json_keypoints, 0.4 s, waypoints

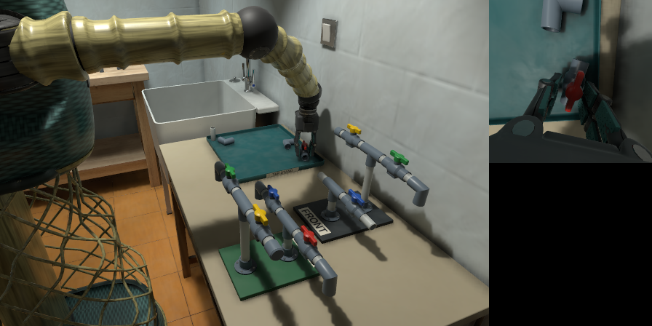R 905 23 45, -1 0 -100, 93 -37 -1, 41. Base. Camera 278 -1031 653, 30 82 -48, 94 -35 -2
{"arm": {"points": [906.6, 23.3, 164.9, 876.6, 34.4, 45.3, 933.3, 12.2, 44.5]}, "base": [0.0, 0.0, 0.000]}

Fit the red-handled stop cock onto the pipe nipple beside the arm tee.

{"arm": {"points": [905.1, 23.0, 145.9, 875.6, 34.1, 26.2, 932.2, 11.9, 25.7]}}
